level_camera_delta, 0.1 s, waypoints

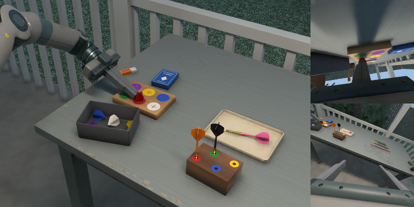R 194 512 106, 43 58 70, 89 -15 -42, 128. L -73 697 967, 75 46 -48, 55 -2 84, 0. Camera 741, 0 61 79, 100 0 0

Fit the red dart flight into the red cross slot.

R500500500500500500500 L500503501500499500500
